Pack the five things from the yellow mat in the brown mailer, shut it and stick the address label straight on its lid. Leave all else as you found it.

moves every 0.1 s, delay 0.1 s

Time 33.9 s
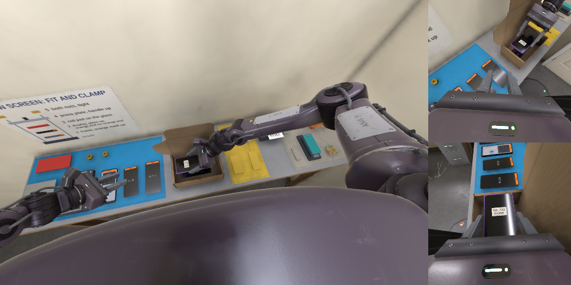C561 R468675316431571485478500598074e572576313 L413648291544569557579500439030e369543202 E489561

R501512499
R500527499
R501536499
R502537500
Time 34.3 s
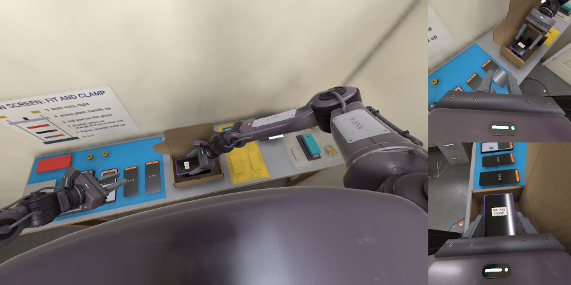C561 R467681316431571485478500598074e569579313 L412648291544569557579500439030e368543202 E489561

R502529499
R502519499
R502509499
hold
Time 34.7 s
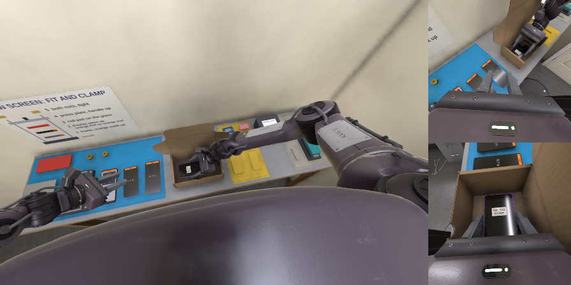C561 R468695316431571485479500598074e563587309 L413648291544569557579500439030e369543202 E489561

hold
hold
hold
R501499500500499501510
hold
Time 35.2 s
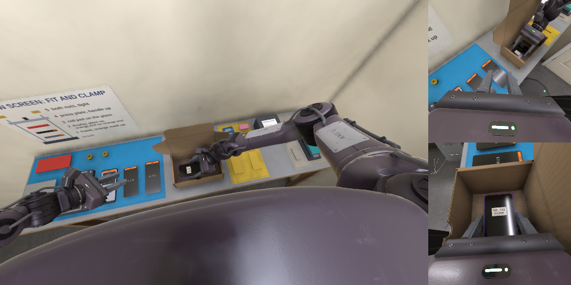C561 R468696316431571485478500598074e563588309 L412648291544569557579500439030e369543202 E489561

hold
hold
R501499499
hold
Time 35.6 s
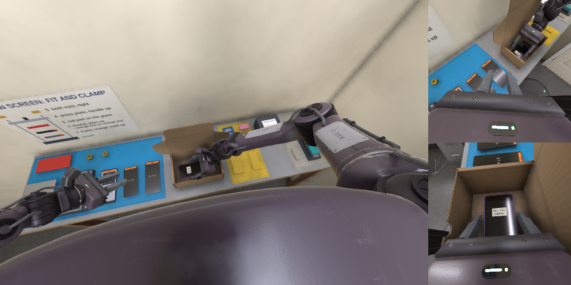C561 R467696316431570484478500597084e562588309 L412648291544569557579500439030e369543202 E489561

hold
hold
R502487499500503499500
R504472500499506498500e516481508
R509462500499509497500
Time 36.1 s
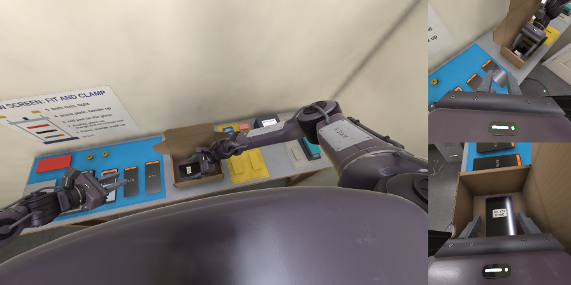C561 R468692316431571486481501598084e564587310 L413648291544569557579500439030e369543202 E489561

R516458498498512496500
R525458498497515496500
R534464499497516496500
R541472501497516495500
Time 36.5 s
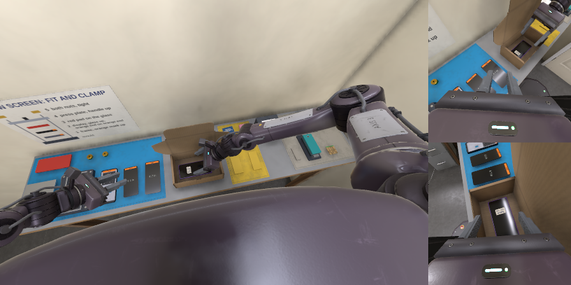C561 R476674316434575498501504600084e579575311 L413648291544569557579500439030e369543202 E489561

R544479503497516495500
R545486505497516495500
R546490508497516495500
R546492512497516495500
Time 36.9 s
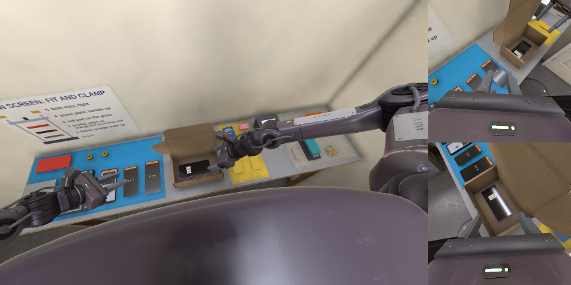C561 R496665319441580510527508596084e596567303 L412648291544569557579500439030e368543202 E489561

R544494515497516495500e522485482
R542495520497516495500e516486486
R540496524497516495500
R536495529497517495500
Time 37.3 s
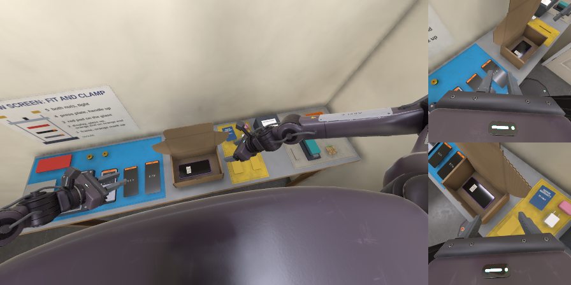C561 R515663327451585520551509586084e607560295 L412648291544569557579500439030e368543202 E489561

R531495534497517495500
R523496540497516495500
R515498542497516495500
R504502544497517495500
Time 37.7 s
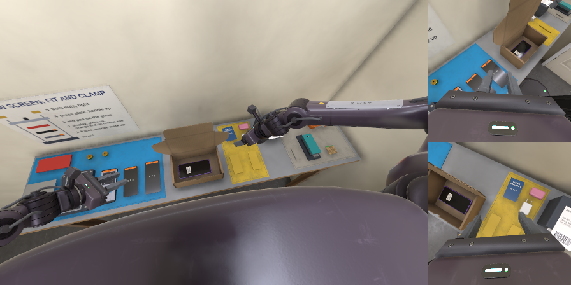C561 R526661344464589527571508570084e608558294 L412648291544569557579500439030e368543202 E489561

R495507545497517494500e467504533
R486515541497516494500
R479522536498516495500
R478531525498515495500
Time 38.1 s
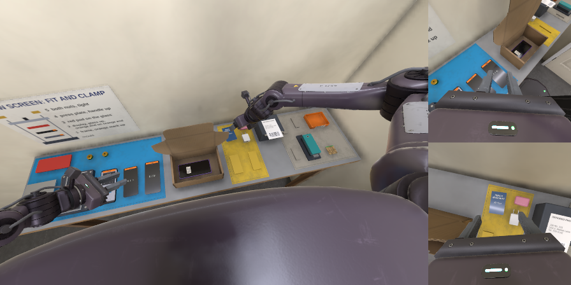C561 R523666363479593529587505549084e594560306 L412648291544569557579500439030e368543202 E489561

R481535517498513496500
R487531509499510497500
R494525504499507498500
R499513501
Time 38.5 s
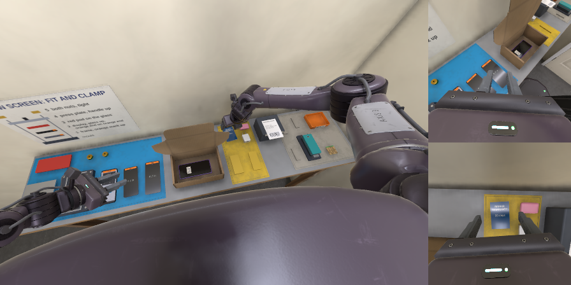C561 R516680370490595529595500532084e576570314 L412648291544569557579500439030e369543202 E489561

R501503499
hold
hold
R500509501500500500495
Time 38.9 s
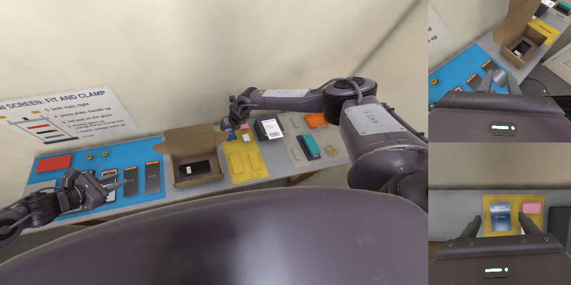C561 R515683371490595529595500530084e572573314 L412648291544569557579500439030e368543202 E489561

R500519502
R500524502
R500523503
R500520501
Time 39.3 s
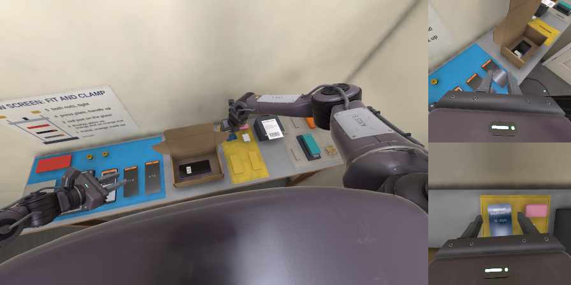C561 R515691372491595529595500530079e568577314 L412648291544569557579500439030e369543202 E489561

R501514500
R501506500501500500500
hold
R501499499
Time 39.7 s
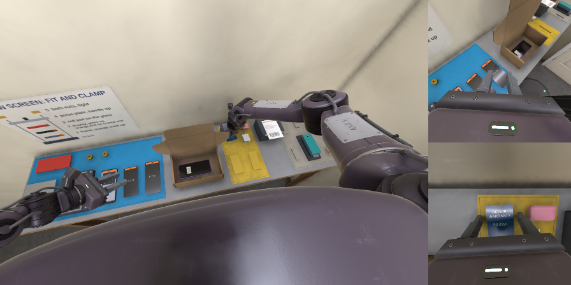C561 R515697372491595530595500530079e564581313 L412648291544569557579500439030e369543202 E489561

hold
R501499499500500500478
hold
hold
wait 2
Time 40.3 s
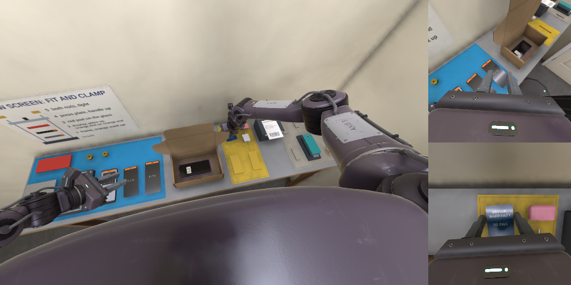C561 R515696372491595530595500530060e564581313 L412648291544569557579500439030e369543202 E489561

hold
hold
R501499499500500500496
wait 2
R507489495500496500500
R515478490500492500500
R524473483500488501500
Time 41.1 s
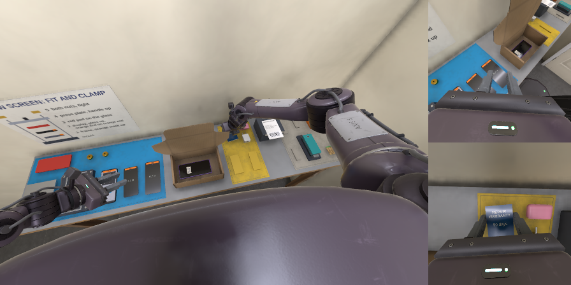C561 R517693371490595529594499534059e567579313 L413648291544569557579500439030e369543202 E489561

R529472475500485501500
R528473468500483500500e542472490
R522475463499482500500
R512478460499482500500
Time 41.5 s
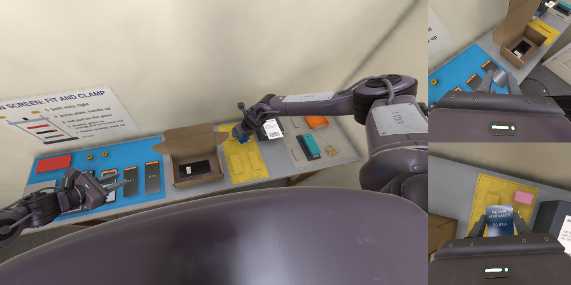C561 R527681360483595526583500555059e585568310 L412648291544569557579500439030e368543202 E489561

R502481458500482500500
R490485459500482500500
R481489462499483500500
R474492466500483500500
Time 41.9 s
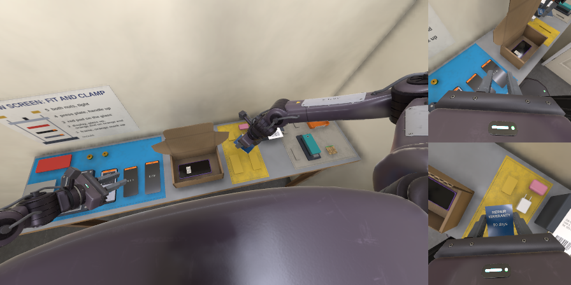C561 R526673342476595520565500576059e597561304 L412648291544569557579500439030e368543202 E489561

R468495469500482500500
R465497473500482500500e480501515
R463498476500482500500
R461499478500482500500
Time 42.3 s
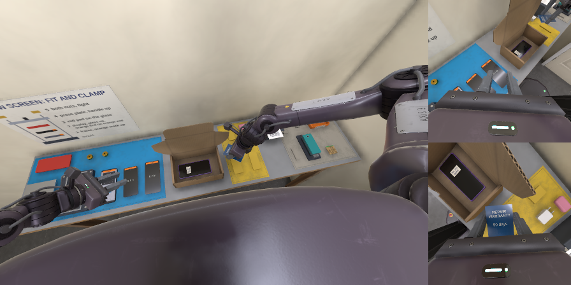C561 R512671329472595513542500591059e593560308 L412648291544569557579500439030e368543202 E489561

R460500480499483500500
R459501482499483500500
R457502484500482501500
R455504486500482501500
